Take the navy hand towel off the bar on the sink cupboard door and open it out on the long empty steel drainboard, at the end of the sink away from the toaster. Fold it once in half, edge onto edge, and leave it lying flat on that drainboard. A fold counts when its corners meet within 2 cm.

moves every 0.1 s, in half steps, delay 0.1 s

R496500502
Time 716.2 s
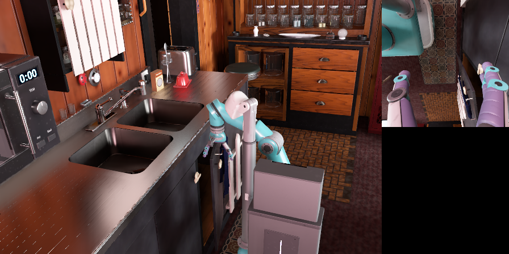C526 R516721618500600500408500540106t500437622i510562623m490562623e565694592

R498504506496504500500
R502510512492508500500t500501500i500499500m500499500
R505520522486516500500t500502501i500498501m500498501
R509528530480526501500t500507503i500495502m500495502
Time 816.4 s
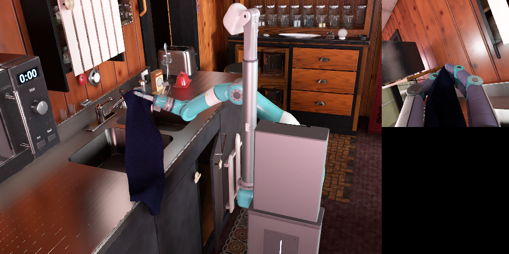C526 R434638623410456496479536591000t500495622i510506624m490507624e536639602

R479432471468480501500
R481432471468482501500
R481432473468482501500
R483432476466482501500
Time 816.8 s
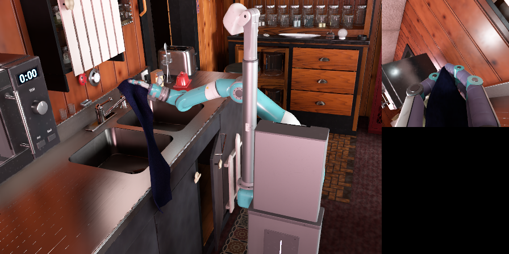C526 R431624616411454494467555577000t500495622i510506624m490507624e537636598

R485436480466482499500
R486440482466482499500
R490442486466482499500
R490442486466484497500
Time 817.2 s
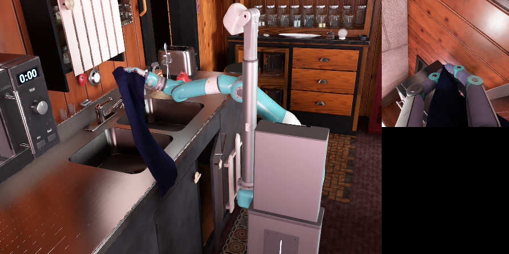C526 R430610612412453494458572556000t500495622i510505624m490507624e538634596

R490444486466484497500
R490444488466484497500
R490444490466484497500
R490442488466484497500
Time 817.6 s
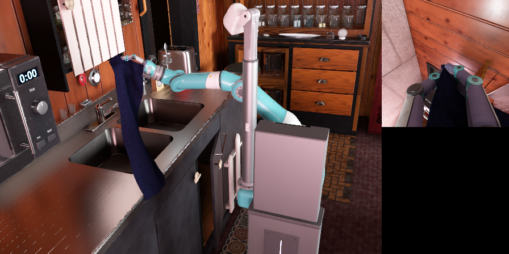C526 R429598609411454495455584532000t500495622i510505624m490507624e538633594

R490442488466484497500
R490444488466484499500
R488450492470486499500
R486456494474488499500
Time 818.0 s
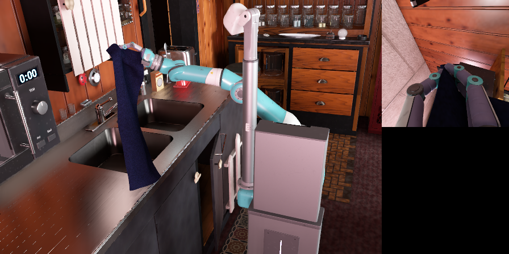C526 R429587605411454497454588506000t500495622i510505624m490507624e536635593

R486464498480492499500
R488474500486494500500
R488482504
hold
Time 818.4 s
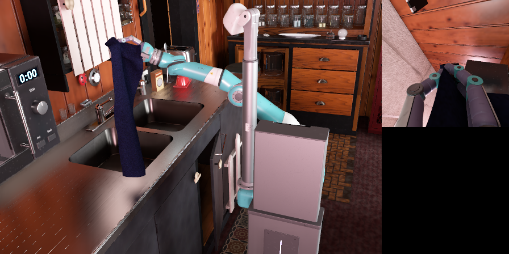C526 R430583604411454498454589495000t500495622i510505624m490507624e534637592

hold
R484494506
hold
hold
